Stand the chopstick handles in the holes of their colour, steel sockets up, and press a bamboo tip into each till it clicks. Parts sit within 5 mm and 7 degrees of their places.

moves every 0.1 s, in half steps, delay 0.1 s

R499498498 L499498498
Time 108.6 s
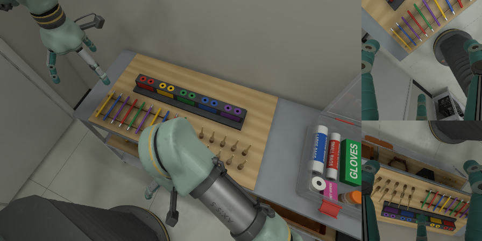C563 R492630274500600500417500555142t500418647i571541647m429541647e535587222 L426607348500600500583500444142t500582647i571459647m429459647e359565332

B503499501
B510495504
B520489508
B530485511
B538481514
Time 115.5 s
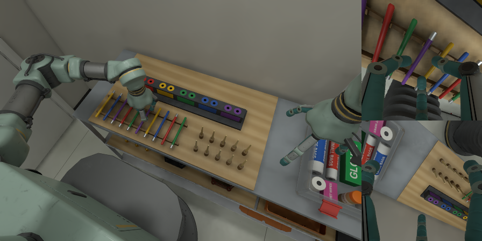C563 R572622296500600500406500534142t500418647i571541647m429541647e584579229 L456676352500600500581500558040t500528646i524486647m476486647e385618355

L497496499
hold
hold
L495510498t500495500i495503500m505503500
L494522496
L492534495t500495500
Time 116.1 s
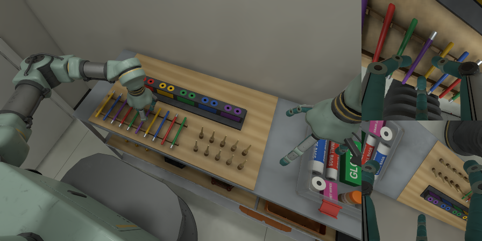C563 R572621296500600500406500534142t500418647i571541647m429541647e584579229 L456676351500600500581500558038t500527646i524486647m476486647e385618355

L494538496t500496499i494503498m506503498
L495536498t500499500i499501499m501501499
L497530497
L497520499i502499501m498499501
hold
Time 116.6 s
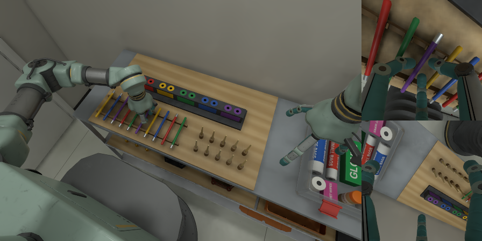C563 R572621296500600500406500534142t500418647i571541647m429541647e584579229 L455683351500600500581500558026t500522646i518490646m482490646e385622354

L497502499
hold
hold
Lt500495500i495503500m505502500
hold
Li495503500m504502500
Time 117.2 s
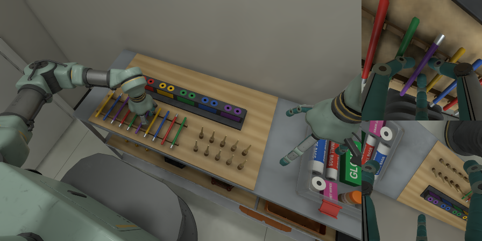C563 R572621296500600500406500534142t500418647i571541647m429541647e584579229 L455685351500600500581500558024t500519647i518490647m482490647e384623353

Lt500499500i494503499
Li493504498
Li493504498
Li493504497
Li493504497m502500499
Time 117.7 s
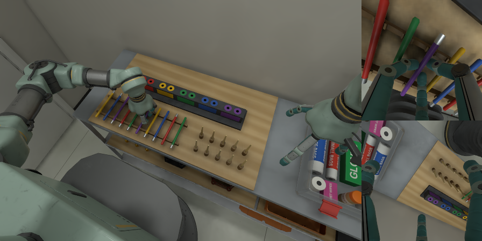C563 R572621296500600500406500534142t500418647i571541647m429541647e584579229 L455685351500600500581500558017t500518647i512493647m484491647e384623353

Lt500499500
Lm503500498
Lt500498500m504499498
Lt500497499
hold
hold
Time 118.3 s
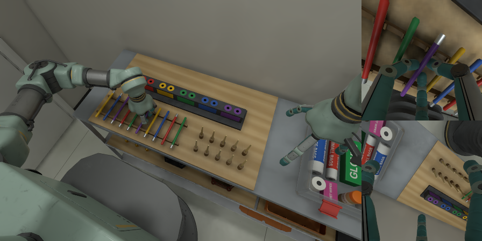C563 R572621296500600500406500534142t500418647i571541647m429541647e584579229 L455685351500600500581500558016t500517647i512494647m485492646e384623353

L508474497
L524446496501502497500
L560416495501510491500
L595402491501520480500
L624402489502536465500
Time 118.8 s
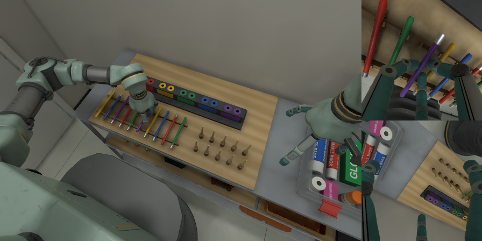C563 R572621296500600500406500534142t500418647i571541647m429541647e584579229 L458679351501600500582499557016t500517647i512493647m485491646e387619355

L638412488503552450500
L643426491507566438500e539524496
L643436491513574429500
L642446493517578424500
L640452494520578420500
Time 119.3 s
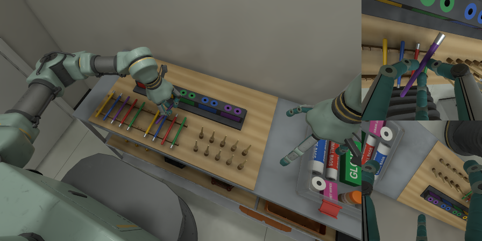C563 R572621296500600500406500534142t500418647i571541647m429541647e584579229 L486662349532595497592470526016t500517647i512493647m485491646e397619356

L641458496523576417500
L639466496529570415500
L636472500534560411500
L630478500536550406500
L621484501537536404500
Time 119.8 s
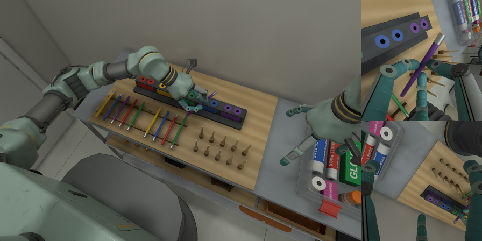C563 R572621296500600500406500534142t500418647i571541647m429541647e584579229 L515654347572567483563426476016t500517647i512493647m485491646e404632351

L613490502536520404500
L608498504528498407500
L601504504520478414500
L584516504511468436500
L563522503505468462500
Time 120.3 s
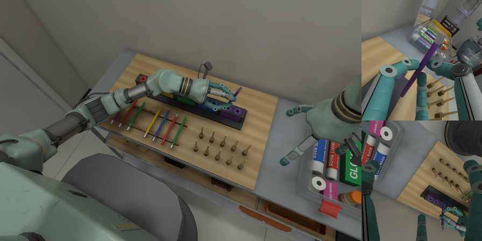C563 R572621296500600500406500534142t500418647i571541647m429541647e584579229 L539650347597516481505412452016t500517647i512493647m485491646e417654336

L537520502502478482500
hold
hold
hold
L497498499500498500500
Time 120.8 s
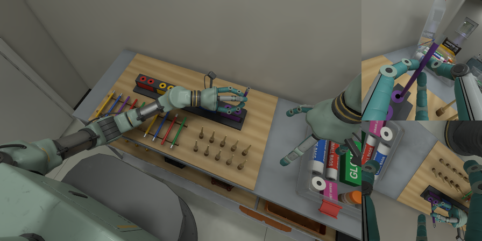C563 R572621296500600500406500534142t500418647i571541647m429541647e584579229 L548653349600500495497413450016t500517647i512493647m485491646e424662324

hold
hold
hold
L496498501501500496500
L498502505502500493500
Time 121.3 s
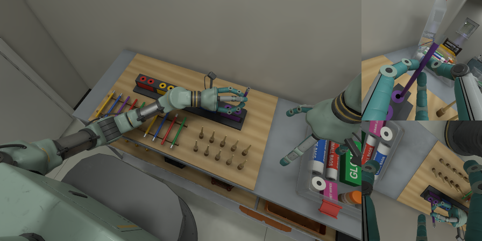C563 R572621296500600500406500534142t500418647i571541647m429541647e584579229 L548653349600500495498413450016t500517647i512493647m485491646e424662324

L498506505
L498510505501500496500
L496514501
L496520501
L497526499
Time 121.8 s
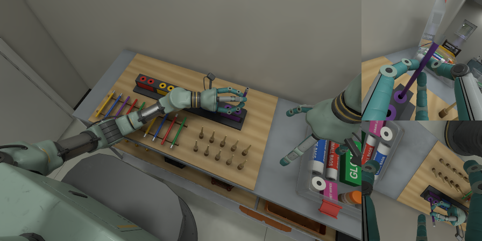C563 R572621296500600500406500534142t500418647i571541647m429541647e584579229 L548655350600497495495414450016t500517647i512493647m485491646e426664322

L497534499
L497538497
L497538499
L497532499
L497524497
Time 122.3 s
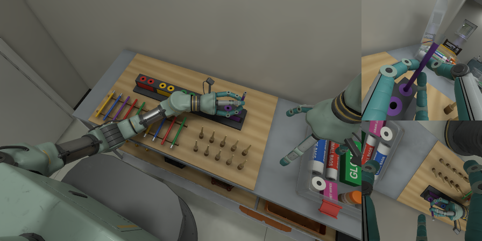C563 R572621296500600500406500534142t500418647i571541647m429541647e584579229 L548662350600497495495414450016t500517647i512493647m485491646e427666318

L496514499
hold
L497500499
hold
hold
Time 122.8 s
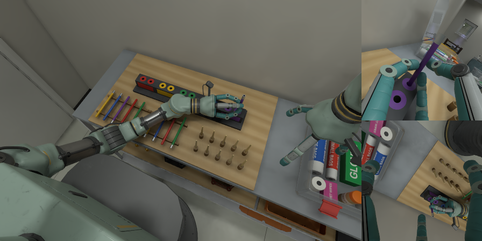C563 R572621296500600500406500534142t500418647i571541647m429541647e584579229 L548666350600497495495414450016t500517647i512493647m485491646e428667317

L497494499t500501500i497502498m500500501
L497492499t500499500i499500500m500501500
L497488499t500501500i501499500m499499500
L493484498t500503500i502499500m498498500
L474476499t500505500i503498500m496497500
L449468501501500502500t500508500i510494500m493495500
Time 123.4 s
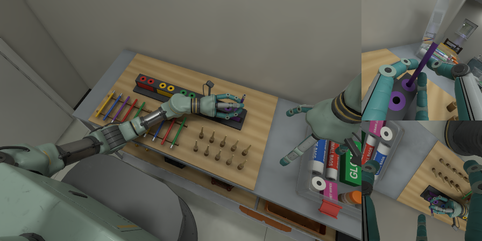C563 R572621296500600500406500534142t500418647i571541647m429541647e584579229 L548665350600497495495414450019t500518647i513492647m484491646e428667317

L425464504509500514500t500508500i511494500m493495500e415492548
L408466504519500529500m495497500e391468576
L397470503538502546500e382440598
L388476502553506557500
L379482506569514567500
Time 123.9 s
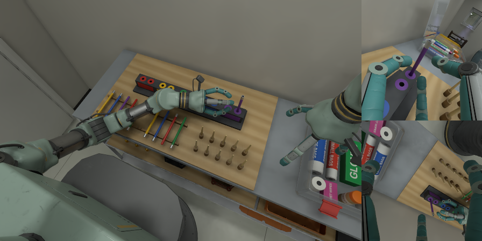C563 R572621296500600500406500534142t500418647i571541647m429541647e584579229 L535660350599510495505419442040t500528647i524486647m476486646e411663327

L367488510580522573500
L358494513582532574500
L348498515580540575500
L342502515573548573500
L339504514567552574500
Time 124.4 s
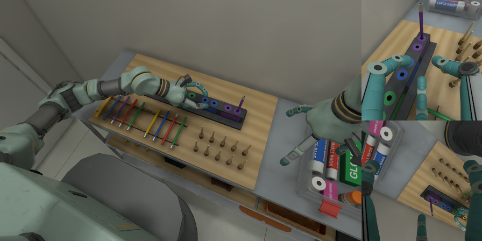C563 R572621296500600500406500534142t500418647i571541647m429541647e584580229 L510659352583556498521465409040t500528647i525486647m476486646e392639347

L336508512558558573500
L336510511549562571500
L336514511542566570500
L336516511536568570500
L338518510528570571500
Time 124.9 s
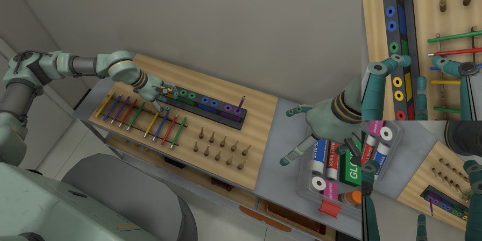C563 R572621296500600500406500534142t500418647i571541647m429541647e584580229 L478662355548587503490509401040t500528647i525486647m476486646e379612355

L340520509521572571500
L340526509514574569500
L341530508509574567500
L348536508502566559500
L362540507499554549500
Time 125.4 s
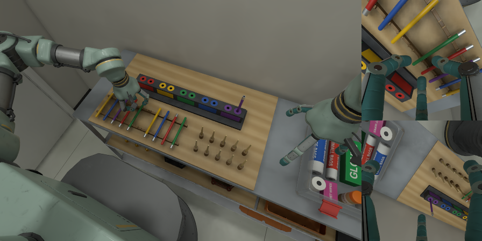C563 R572621296500600500406500534142t500418647i571541647m429541647e584580229 L445668357507600506441508419040t500528647i525486647m476486646e372596355

L394540506498536535500
L425538504499522522500
L458526500
L478514499
hold
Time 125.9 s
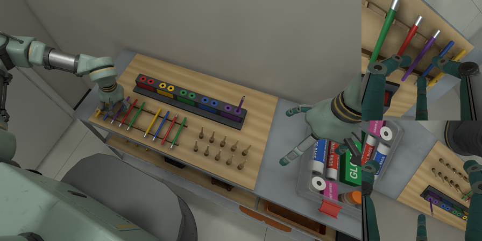C563 R572621296500600500406500534142t500418647i571541647m429541647e584580229 L424675359485599507423492437040t500528647i525486647m476486646e367594353

hold
hold
L499512498t500495499i495503499m503502500
L499524498t500494499m504502500
L499534498498500501500t500495500i495503500m504502500
